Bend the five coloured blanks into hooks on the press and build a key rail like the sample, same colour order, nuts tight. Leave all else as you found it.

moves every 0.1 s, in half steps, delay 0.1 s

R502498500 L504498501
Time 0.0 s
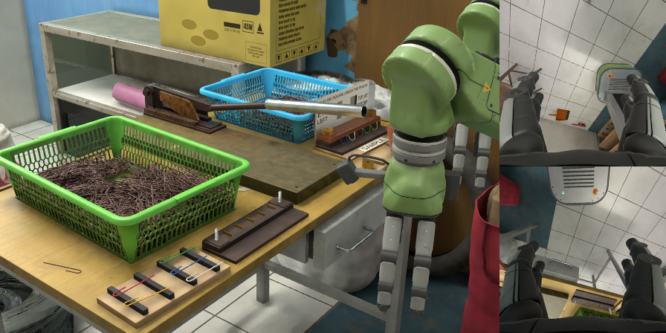C525 R598618505500600500473500404126t518426647i518574647m482574647r482426647e662583538 L552613416500600500527500596126t518574647i518426647m482426647r482574647e621576439

R502492500 L502492500
R502480500e500482500 L502480502e500482500
R504466503e500468500 L502464502e500466500
R504456503e500458500 L502456500e500458500
R504462501e500462500 L504460501e500462500
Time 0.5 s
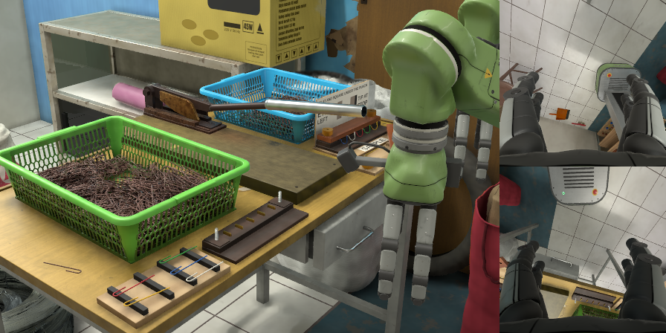C525 R598613505500600500473500404126t518426647i518574647m482574647r482426647e662579538 L552608416500600500527500596126t518574647i518426647m482426647r482574647e621572439

R502476500e500476500 L504474501e502474502
Re500488500 Le500490500
hold
hold
L502498502
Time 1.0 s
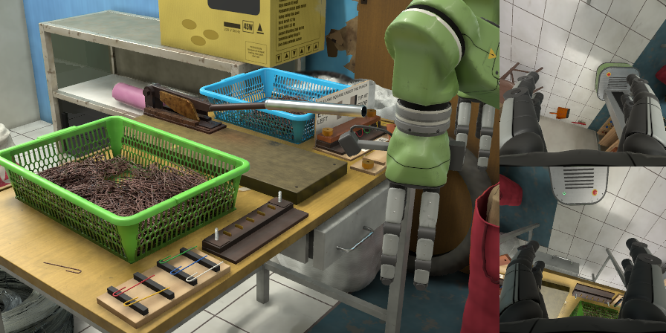C525 R598609505500600500473500404126t518426647i518574647m482574647r482426647e662573538 L552604416500600500527500596126t518574647i518426647m482426647r482574647e621567439

hold
B501500497
B504499490
B509498478
B514497466
B518497455
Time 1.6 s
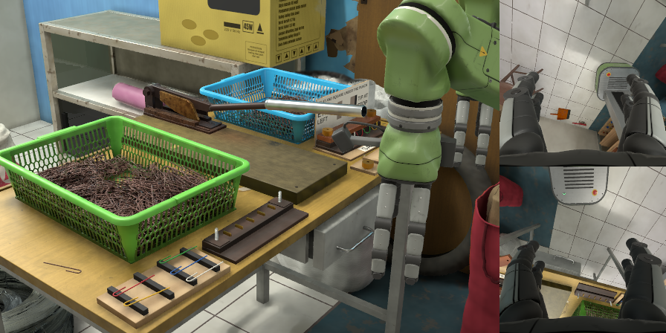C525 R598608507500600500470500405126t518426647i518574647m482574647r482426647e662573539 L549604420500600500530500595126t518574647i518426647m482426647r482574647e618567442

B521496445
B525495436
B528493429
B530493424
B531492420
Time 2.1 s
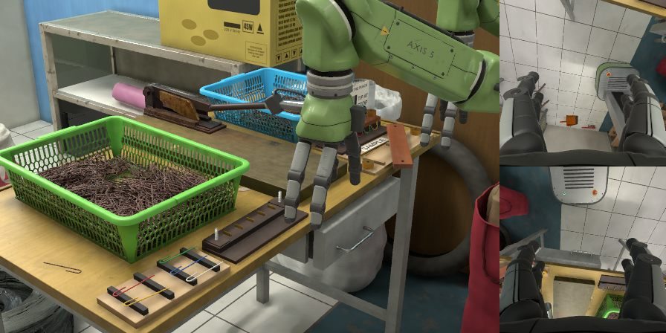C525 R593609529500600500451500413126t518426647i518574647m482574647r482426647e662573547 L527604453500600500549500587126t518574647i518426647m482426647r482574647e600567460

B531492418
B532492417
B531493419
B530493423
B528493428
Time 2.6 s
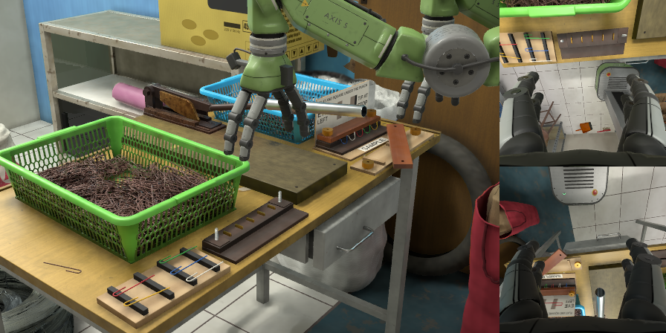C525 R594609561500600500428500430126t518426647i518574647m482574647r482426647e666573557 L510604508500600500572500569126t518574647i518426647m482426647r482574647e581567493

B525494434
B522495443
B518496452
B515497463
B510498475
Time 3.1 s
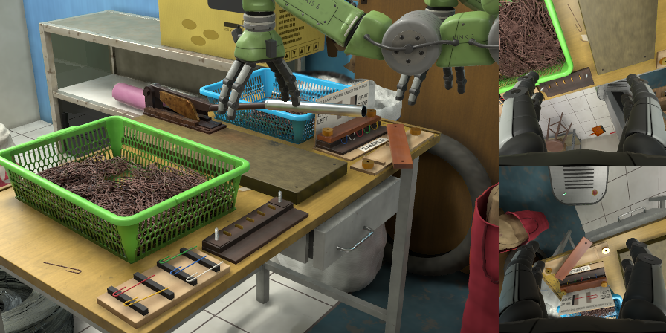C525 R601609584500600500414500448126t518426647i518574647m482574647r482426647e671573565 L507604551500600500586500552126t518574647i518426647m482426647r482574647e574567521

B505499487
B504501497
B511504502
B523508504
B535512505
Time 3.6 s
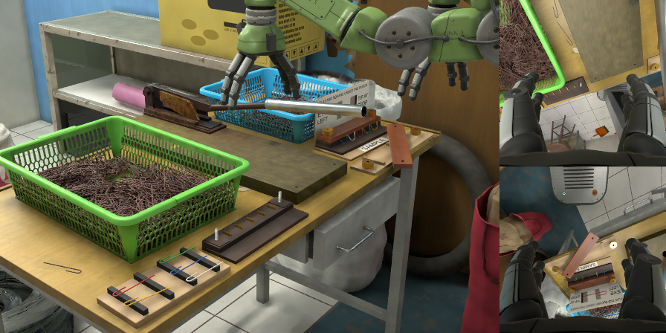C525 R603608589500600500412500452126t518426647i518574647m482574647r482426647e671573567 L507604560500600500588500548126t518574647i518426647m482426647r482574647e572567528

B545515506
B552517507
B555518508
B555518509
B552517508
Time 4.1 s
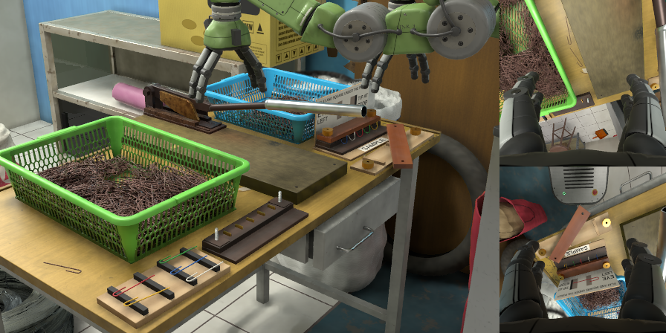C525 R583609606500600500413500450126t518426647i518574647m482574647r482426647e652573584 L488604575500600500587500550126t518574647i518426647m482426647r482574647e554567543

B548516507
B540513506
B531510505
B519506503
hold
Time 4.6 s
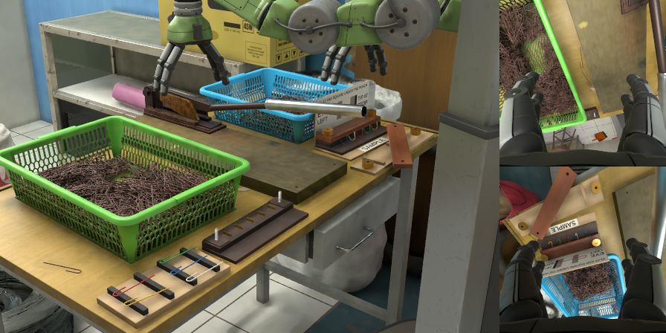C525 R563609621501600500415500448126t518426647i518574647m482574647r482426647e633573601 L469605587500600500586500552126t518574647i518426647m482426647r482574647e536567557

hold
B500500500
E490505
E465518
E433535
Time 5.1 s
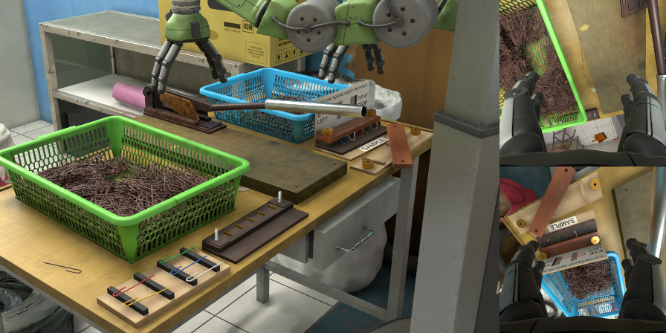C525 R562608621500600500415500448126t518426647i518574647m482574647r482426647e631573602 L469603587500600500585500552126t518574647i518426647m482426647r482574647e534567558

E410547
E408548
E429536
hold
hold
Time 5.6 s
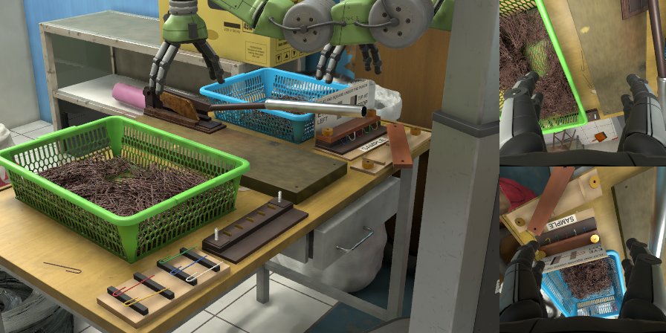C525 R561609622500600500415500448126t518426647i518574647m482574647r482426647e631573603 L467604588500600500585500552126t518574647i518426647m482426647r482574647e534567558

hold
hold
hold
hold
hold
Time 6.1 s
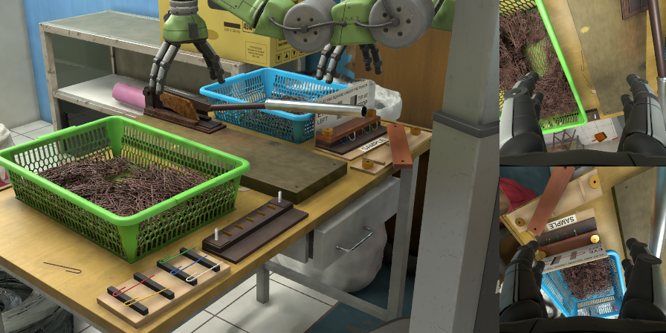C525 R561609622500600500415500448126t518426647i518574647m482574647r482426647e631573603 L467604588500600500585500552126t518574647i518426647m482426647r482574647e534567558

hold
hold
hold
hold
hold
hold
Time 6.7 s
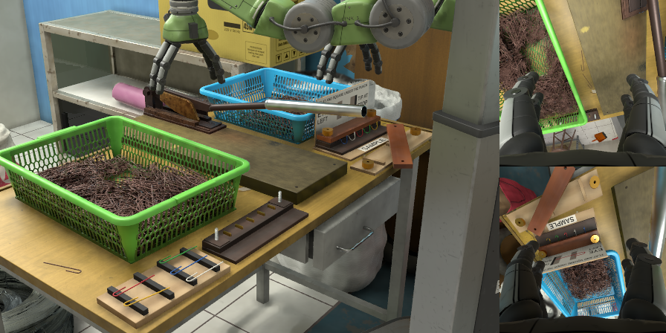C525 R561609622500600500415500448126t518426647i518574647m482574647r482426647e631573603 L467604588500600500585500552126t518574647i518426647m482426647r482574647e534567558

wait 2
L500500500t500499500i500501500m500501500r500499500
Rt500506500i500494500m500494500r500506500 L489504498500498500500t500494500i500506500m500506500r500494500
Rt500512500i500489500m500489500r500511500 L474512496t500488500i500512500m500512500r500488500
Rt500511500i500489500m500489500r500511500 L451520492500494500500t500489500i500511500m500511500r500488500
Rt500509499i500490499m500489499r500511499 L438526479500492500500t500491500i500511500m500511500r500489500
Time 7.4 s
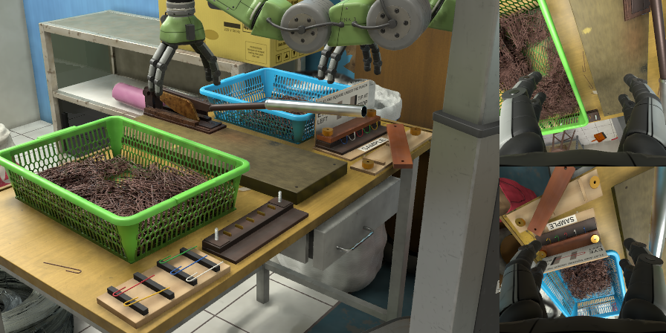C525 R561609622500600500415500448119t518433647i518567647m482567647r482433647e631573603 L465605588500600500585500553119t518567647i518433647m482433647r482567647e531568559

Rt500506500i500489500m500489500r500511500 L441520443501490503500t500494500i500511500m500511500r500489500
R502500497t500505500i500489500m500489500r500511500 L460512408501488503500t500495500i500511500m500511500r500489500
R504496486496496502500t500505500i500488500m500488500r500512500 L500510388501488503500t500495500i500511500m500511500r500489500
R503494472494492506500t500507500i500489500m500489500r500511500 L537512385499488502500t500493500i500511497m500511497r500489497
R502492454489488510500t500508500i500489500m500489500r500511500 L562512390499488502500t500492500i500511493m500511493r500489493
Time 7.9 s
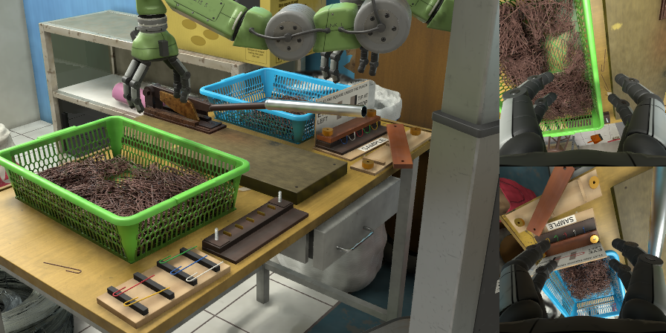C525 R561609621500600499415499447090t518444647i518550647m482550647r482450647e631573602 L453611572500600500580499560090t518555647i518450647m482450647r482550647e526571555

R499490443487484511500t500509500i500488500m500488500r500512500e507508497 L570514395500488500500t500492500i500512487m500512487r500488487e570526470
R498490438484482511500t500509500i500488500m500489500r500511500 L573516399500488500500t500491497i500512487m500512487r500488487
R496490437481480512500t500509500i500495500m500495500r500505500 L571520398498488499500t500491493i500511491m500511491r500489491
R494488436481480512500t500508500i500496500m500496500r500504500 L572518396498488499500t500491490i500511496m500511496r500490496
R495490434481482512500t500510500 L574518397498488499500t500490487i500509498m500509498r500491498
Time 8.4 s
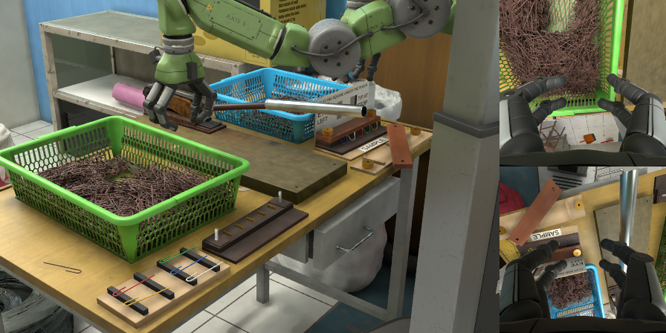C525 R560606606492599486424485437061t518458647i518534647m482535647r482465647e634577601 L470615544499600501573500568056t518541644i518469632m482469632r482530632e543576548

R497490435482482510500t500508499i500485497m500485497r500515497e507508497 L573516399498488499500t500489490i500508499m500508499r500492499
R497490440480482509500t500501500i500499500m500499500r500501500 L572518401498490499500t500491495
R498492450484484507500t500504499i500496499m500496499r500504499e503500499 L564516410498490499500t500493498i500505500m500505500r500495500
R498496464490488505500t500501500i500506501m500506501r500494501 L555514425498492499500t500495499i500504500m500504500r500496500
R500496481493494503500 L540510445498494499500t500495499
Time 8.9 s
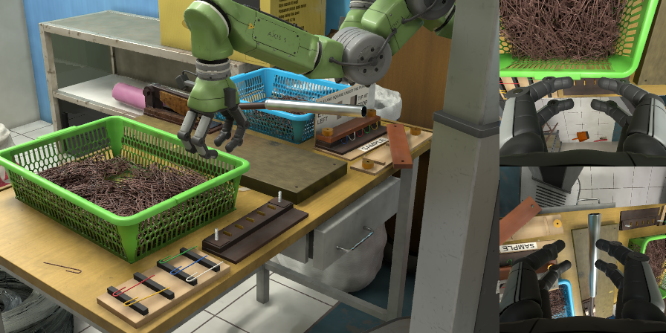C525 R559604590487594470437469429046t518467646i518528646m482528646r482472646e635579601 L488619519499600501566500575030t518526631i518480630m482480630r482520630e555580549

L527506463498496499500t500494500
L514502481t500495500
Lt500498500
L503498499498500499500t500498499i500506498m500506498r500494498
Lt500498500i500500501m500500501r500500501
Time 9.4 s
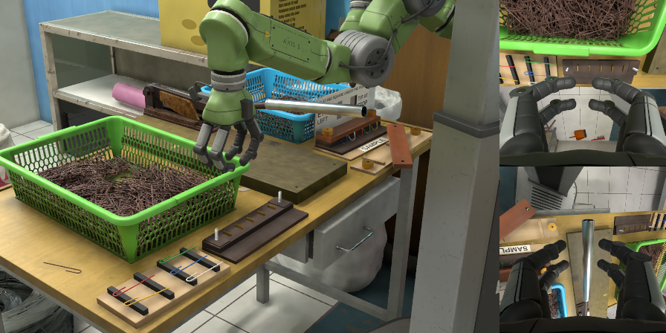C525 R559603588487593467439466428048t518468646i518532647m482532647r482468647e635580601 L494621510499600501563500577020t518519630i518483630m482483630r482517630e556581549

Lt500497500i500504499m500504499r500497499 B499500500
Lt500499501i500497501m500497501r500503501 B493501500
B483503500
B478504500
B484503500
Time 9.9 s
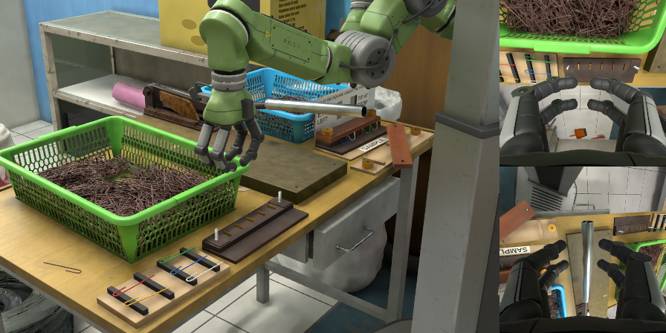C525 R559604586487593466439466429048t518468646i518532647m482532647r482468647e636580598 L494621509500600500563500577016t518517631i518484630m482484630r482516630e557581547

hold
hold
L495500516
hold
hold
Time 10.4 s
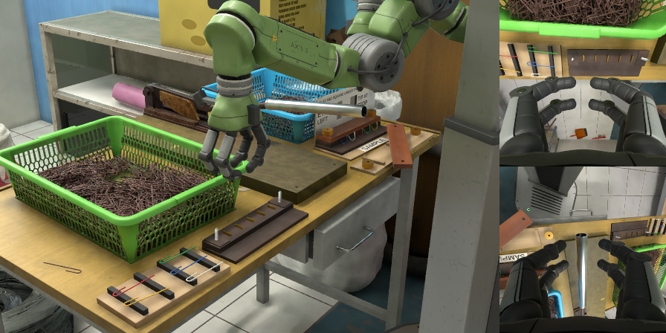C525 R561604581487593467439466428048t518468646i518532647m482532647r482468647e637580594 L496621504499600500563500577018t518517631i518483630m482483630r482517630e559581542

hold
hold
hold
hold
hold
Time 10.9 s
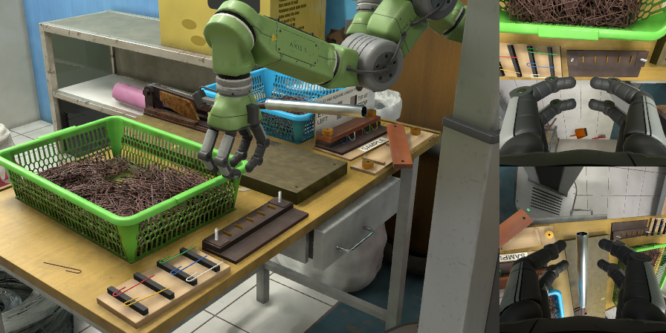C525 R561603581487593467439466428048t518468646i518532647m482532647r482468647e638580594 L496621503499600500563500577018t518517631i518483630m482483630r482517630e559581543

L504508512
L510520522
L518538536500498500500
L523552547
L521572550500498500500
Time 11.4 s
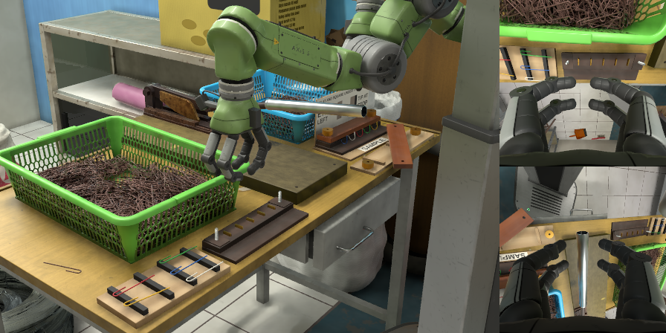C525 R561603581487593467439466428048t518468646i518532647m482532647r482468647e637580594 L498625508500600500563500578018t518517631i518483630m482483630r482517630e562584545

L515584544500498500500
L504588528
L496586514
L494570506
L499550502500500500500
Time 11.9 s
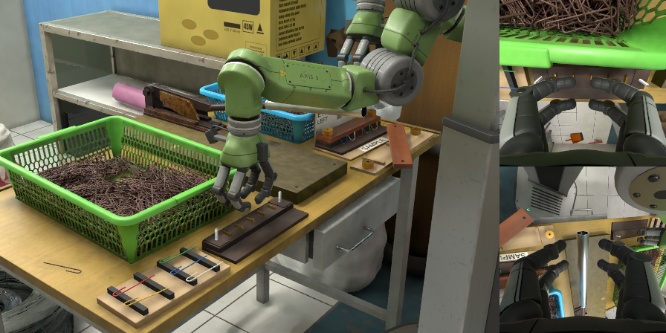C525 R561603581487593467439466428048t518468646i518532647m482532647r482468647e637580594 L500646517500600500562500578018t518517631i518483630m482483630r482517630e570591548

L502532501
L503522499
L511510493
L520502486
L525500482
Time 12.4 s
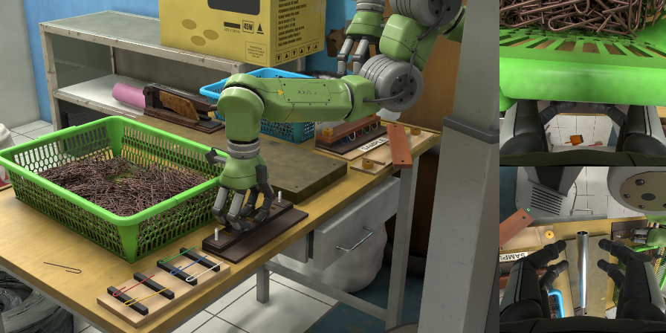C525 R561603581487593467439466428048t518468646i518532647m482532647r482468647e637580594 L500655517500600500562500578018t518517631i518483630m482483630r482517630e571593548

L526500481
L527500479
L523498481
L515498490
L507500497e501506503
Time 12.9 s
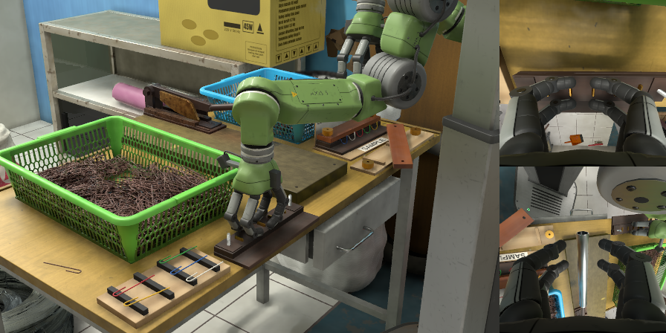C525 R561603581487593467439466428048t518468646i518532647m482532647r482468647e637580594 L507655512500600500562500578018t518517631i518483630m482483630r482517630e573593551

Le500506500
hold
hold
L500484500t500499500i500501500m500501500r500499500
L497464498500498500500
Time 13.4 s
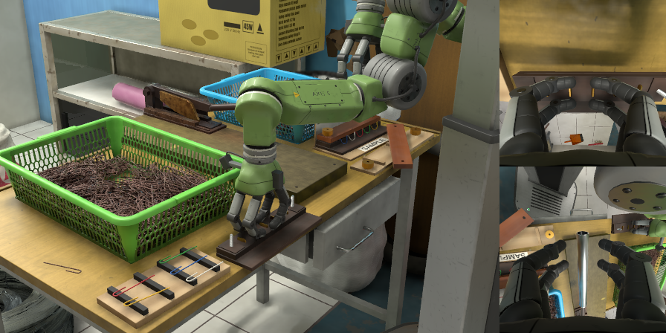C525 R561603581487593467439466428048t518468646i518532647m482532647r482468647e637580594 L507655512500600500562500578018t518517631i518483630m482483630r482517630e573594551

L491442492500494500500
L484430481502486501500
L462430454501468503500
L440440426502450504500
L423462407501440505500
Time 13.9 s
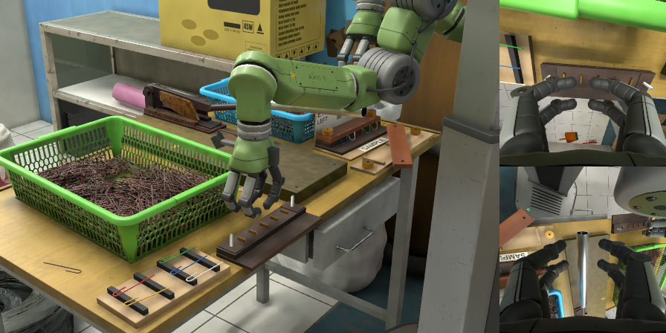C525 R561603581487593467439466428048t518468646i518532647m482532647r482468647e637580594 L503641507499600500552500585016t518516631i518484630m482484630r482516630e567590548

L417484401500438504500
L415496402499440506500
L416500403499440506500
L416500403498440508500
L416500403496440507500
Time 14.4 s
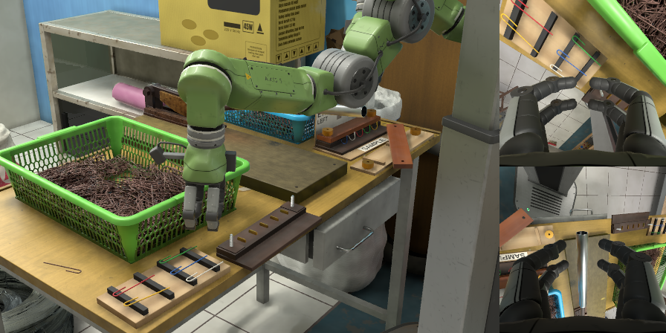C525 R561603581487593467439466428048t518468646i518532647m482532647r482468647e637580594 L482636483495600500501500600016t518516631i518484630m482484630r482516630e544586531

L415500402496440507500
L416500403496440507500
L426500413496446507500
L437498427497454505500
L452498448497466505500
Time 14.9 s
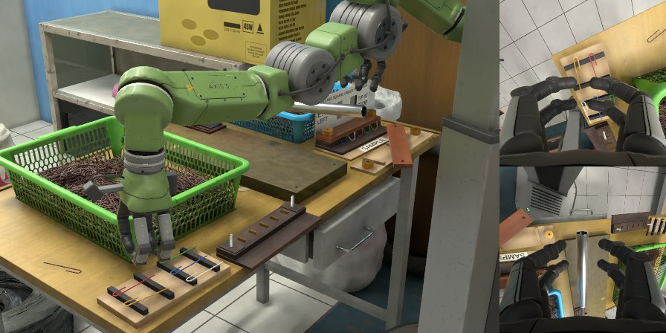C525 R561603581487593467439466428048t518468646i518532647m482532647r482468647e638580594 L460637458493600495451500587016t518516631i518484630m482484630r482516630e523577512

L468498464497478505500
L486502485
hold
L502500501497500501500
hold
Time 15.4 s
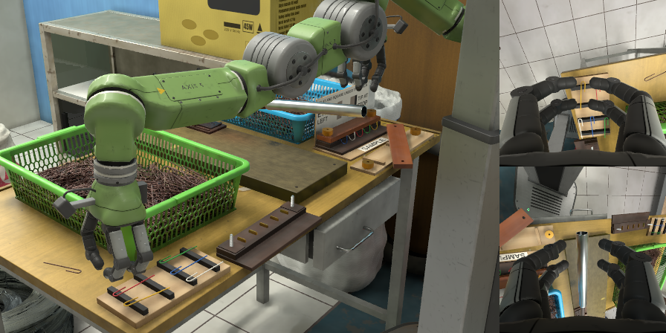C525 R561603581487593467439466428048t518468646i518532647m482532647r482468647e638580594 L453636449491599493436500577016t518516631i518484630m482484630r482516630e516572505

hold
R497512498 L501512503e500494500
R494528494 L501528503
R489548491 L502548504502500501500
R485564486 L502558504
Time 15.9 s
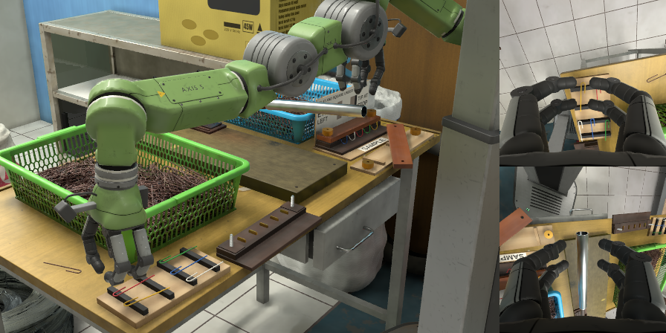C525 R560606580487593467439466428048t518468646i518532647m482532647r482468647e637582594 L453639449491599493436500577016t518516631i518484630m482484630r482516630e516572505

R484574481 L502558504
R487576476 L501548503
R492566479e508520498 L502534501
R496550484 L503524502
R499536490
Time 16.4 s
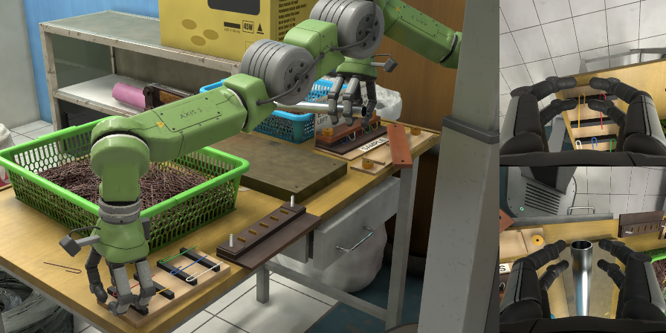C525 R556624575487594467439466428048t518468646i518532647m482532647r482468647e637592594 L453653450491599493436500577016t518516631i518484630m482484630r482516630e515575504

R500526493 L502502501
L502502501
hold
R500500500
Lm500500501
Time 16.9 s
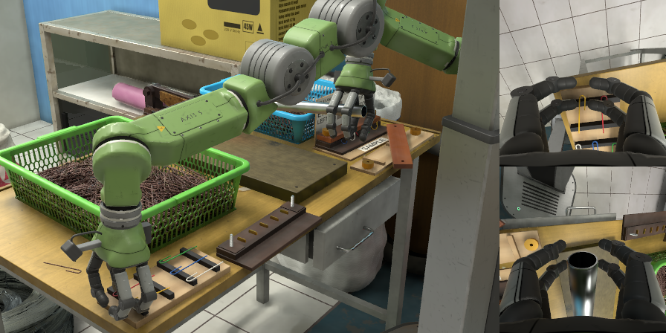C525 R556630574487593467439466428048t518468646i518532647m482532647r482468647e638593594 L453654450491599493436500577016t518516631i518484630m482484630r482516630e515575504

Lt500498500i500503500m500502501r500498501
Lt500495500i500505500m500504501r500496501
Lm500504501r500496501
Lt500496500i500505500m500504500r500495500
Lt500497500i500505500m500505500r500495500
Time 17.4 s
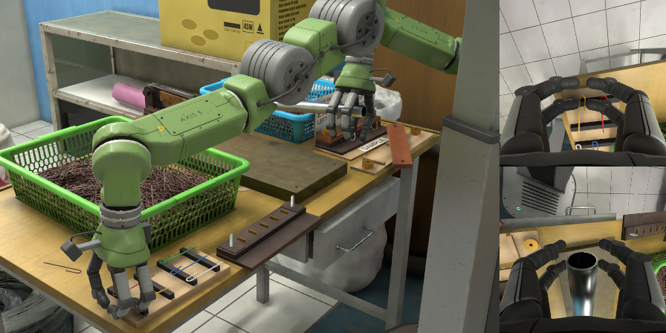C525 R556630573487593467439466428048t518468646i518532647m482532647r482468647e638593594 L453654450491599493436500577007t518511631i518488630m482488630r482512630e515575504

Lt500497500i500505500r500496500
Lt500496500i500505500m500499500r500501500
Lt500496500i500504500m500499500
Lt500498500i500501500m500501500r500499500
Lt500500498i500503498m500504499r500496499
